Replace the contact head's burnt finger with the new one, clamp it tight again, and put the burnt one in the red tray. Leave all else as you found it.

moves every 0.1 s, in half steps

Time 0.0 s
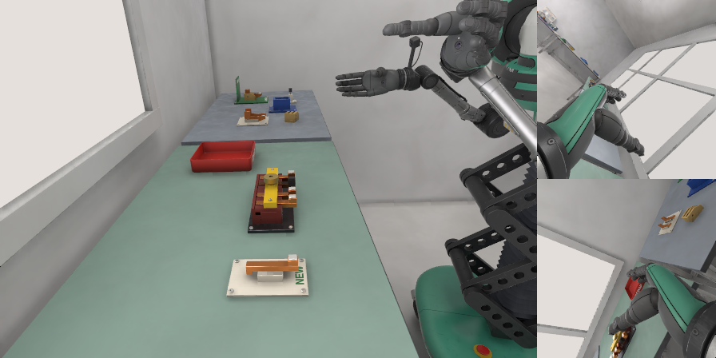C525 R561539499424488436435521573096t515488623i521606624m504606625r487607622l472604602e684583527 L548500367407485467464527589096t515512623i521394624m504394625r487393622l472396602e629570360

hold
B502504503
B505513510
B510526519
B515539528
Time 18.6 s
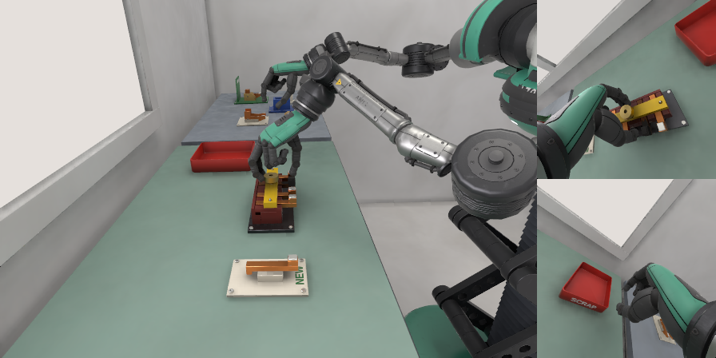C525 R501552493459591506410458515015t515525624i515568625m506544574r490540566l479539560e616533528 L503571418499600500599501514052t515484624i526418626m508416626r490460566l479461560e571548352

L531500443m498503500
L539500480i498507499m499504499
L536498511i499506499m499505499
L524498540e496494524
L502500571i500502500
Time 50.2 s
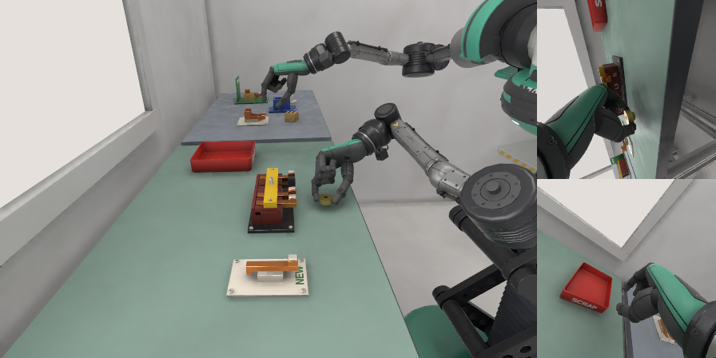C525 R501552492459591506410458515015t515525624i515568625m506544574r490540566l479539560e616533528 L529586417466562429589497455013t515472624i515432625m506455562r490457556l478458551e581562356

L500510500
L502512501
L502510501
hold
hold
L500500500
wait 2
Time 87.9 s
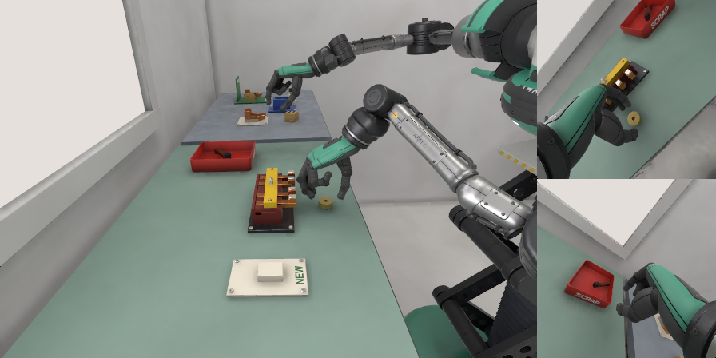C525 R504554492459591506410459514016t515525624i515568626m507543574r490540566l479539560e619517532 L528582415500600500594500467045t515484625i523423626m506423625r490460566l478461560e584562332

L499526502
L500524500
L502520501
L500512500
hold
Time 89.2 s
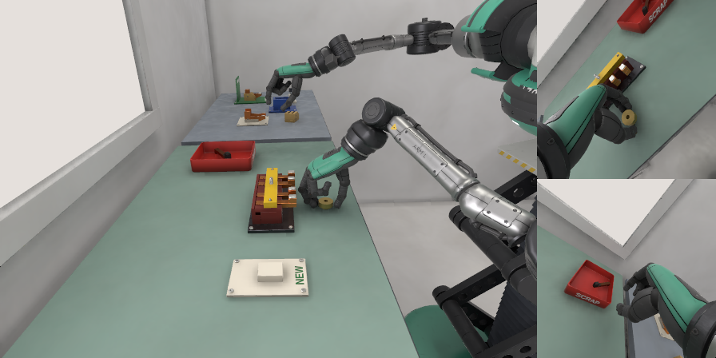C525 R504554492459591506410459514016t515525624i515568626m507543574r490540566l479539560e619517532 L528588415500600500595500467032t515477625i523430626m506429625r490460566l478461560e585563331

Lt500495500i500506500m500505500
Lt500495500i500506500m500505500
Lt500500499i500501500m500505500
Lt501497499i500503499m500501499
Lt501491498i499505499m500502499l500500499
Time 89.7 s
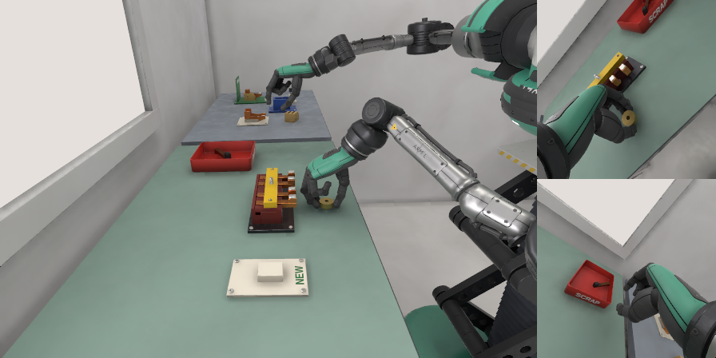C525 R504554492459591506410459514016t515525624i515568626m507543574r490540566l479539560e619517532 L528588415500600500595500467026t514476625i524435626m506435626r490460566l478461560e585563331

Lt501485497i499507498m500503498r500500497l501500497
Lt502482496i499509498m500506498
L500490500i499509497r500500497l501499497
L500474500t502484496i499510497r500500497l501499497
L500450500
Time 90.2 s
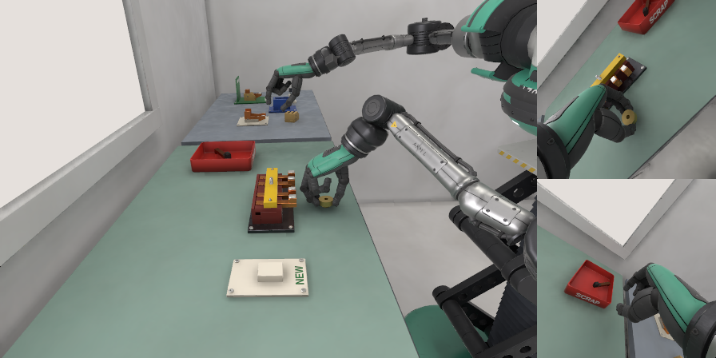C525 R504554492459591506410459514016t515525624i515568626m507543574r490540566l479539560e619517532 L528586415500600500595500468023t514473624i524435626m506435625r490460562l479460556e585563332

L501424503r500500497l500500498
L485414505500496500500e465466520
L457420508500488500500t503485496r500499497l500500498e458458534
L426442510500480500500e459458545
L406470513500474500500e462460554
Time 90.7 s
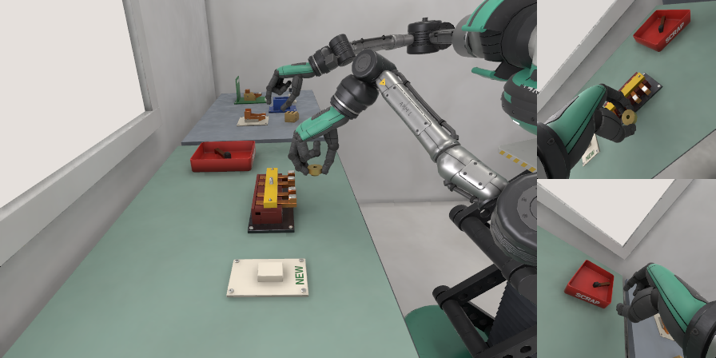C525 R504554492459591506410459514016t515525624i515568626m507543574r490540566l479539560e619516532 L522568416500600500596500473023t514473624i525435626m506435625r490459558l479460553e576554339

L400486513500472500500r499499499l500499499
L404490513502472501500
L426500510501478503500
L460516505r500499499l500499499
L485522501499496502500
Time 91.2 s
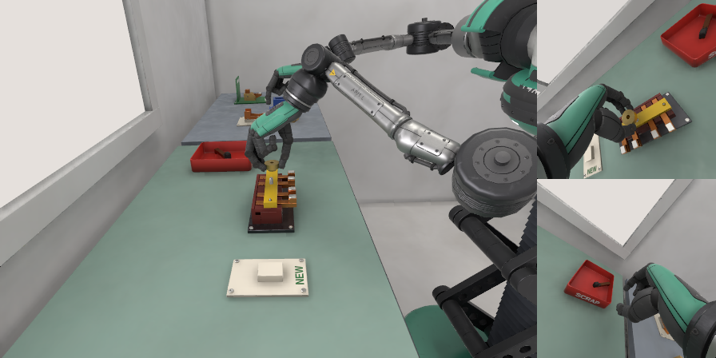C525 R504554492459591506410459514016t515525624i515568626m507543574r490540566l479539560e619517532 L499566420500600500600500494023t514473624i525435626m506435625r490458557l478459552e570546351

hold
hold
hold
hold
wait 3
L501504498503500503500
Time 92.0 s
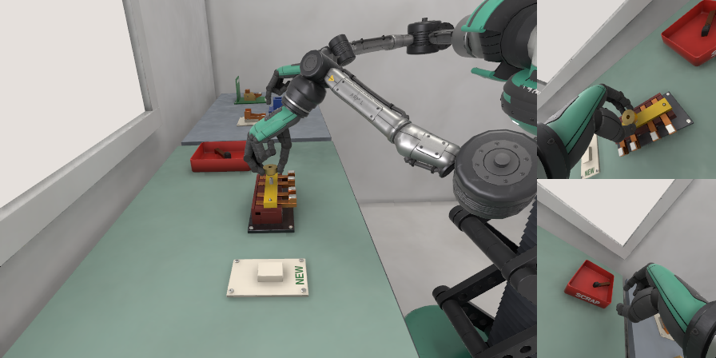C525 R504554492459591506410459514016t515525624i515568626m507543574r490540566l479539560e619517532 L498568420500600500600500495023t514473624i525435626m506435625r490458556l478458551e570547351

L502508494
L502508494
L501506498502500501500
L502508501
L502508501
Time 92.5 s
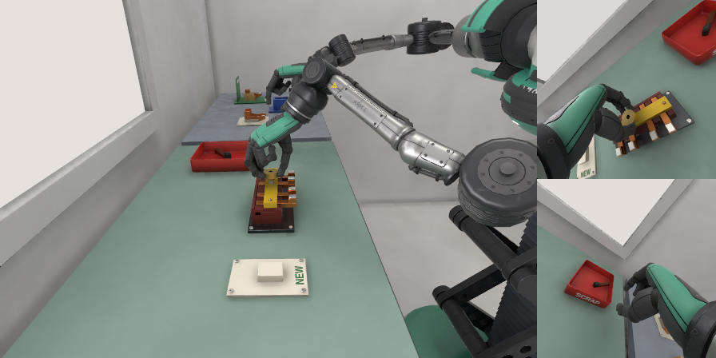C525 R504554492459591506410459514016t515525624i515568626m507543574r490540566l479539560e619517532 L499571419498600502600502495023t514473624i525435626m506435625r490458556l478458551e572549349

L500506500
L500506500
L500504500t504484496i497510497r500499499
L500502500
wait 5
L500500500t502492498i499505499m500503499
Lt500499500i500501500m500501500
Lt500501500i500499500m500499500
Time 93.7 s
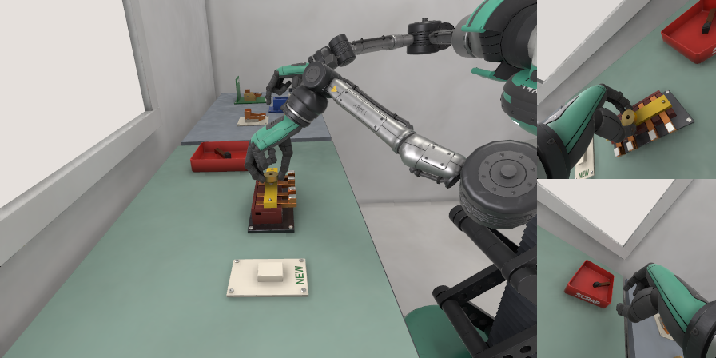C525 R504554492459591506410459514016t515525624i515568626m507543574r490540566l479539560e619517532 L499572419498600502600502495026t514475625i523434626m506434625r490457556l478458551e572550349

Lt500501500i500498500m500498500
Lt500502500i500498500m500497500
Lt500502500i500497500m500497500
Lt501507500i500492500m500492500r500501504l500501503
Lt501508500i500490500m500490500r500501503
Li500493499r500502506l501502506
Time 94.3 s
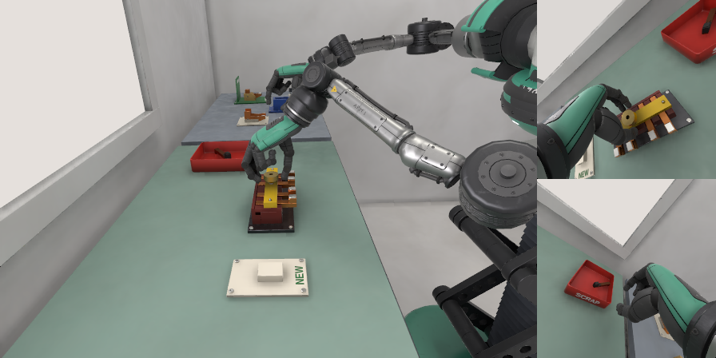C525 R504554492459591506410459514016t515525624i515568626m507543574r490540566l479539560e619517532 L499572419498600502600502495044t515483625i523424626m506424625r490458559l478459554e572550349

Lr500501504
Lr500500504l500500503
Lr500500502l500500502
L506498500498500499500r500500502
L517496500497500497500r500500502
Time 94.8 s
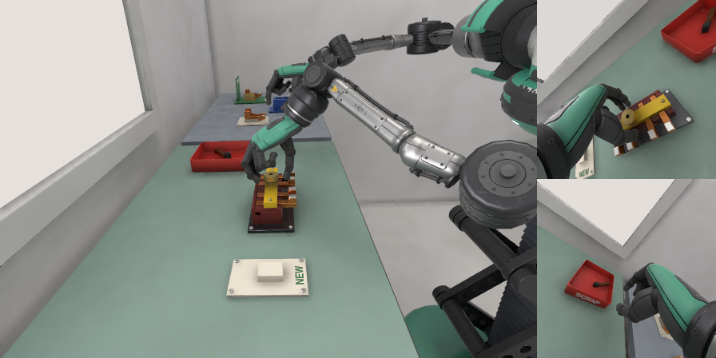C525 R504554492459591506410459514016t515525624i515568626m507543574r490540566l479539560e619517532 L499572419499600501600501495047t515485625i524422625m506422625r490459564l478461558e572550349

L522494510497498497500r500500502l501500501
L518498528
L520500539498496499500r500501501
L529500538500494500500
L537500522500494500500m501506499
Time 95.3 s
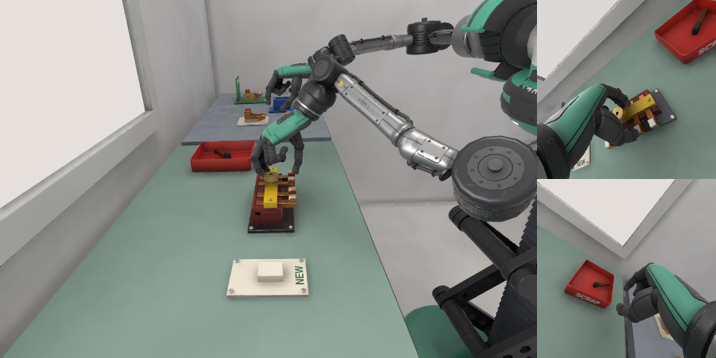C525 R504554492459591506410459514016t515525624i515568626m507543574r490540566l479539560e619517532 L505572426499600500600501499050t515485625i524422625m507416626r490460566l479461559e572550354

L539500499500492500500m500508499
L533500467499492497500m499509499e507512469
L518500430498490499500
L498502416498488499500m498505499
L478508437501490498500m498497501
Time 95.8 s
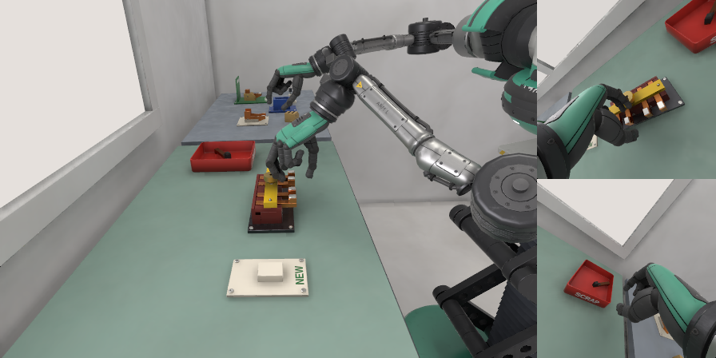C525 R505554492459591506410459514016t515525624i515568626m507543574r490540566l479539560e619516532 L510571415499600500600501506042t515485625i524428624m507427625r490460566l479461559e574553346

L464506470501490498500i500494501m499497501
L460504500499490497500i500493501m500496501
L466502537498492499500
L480500569500492500500i500499500e483470566
L498498578500492500500m500499500e482464562
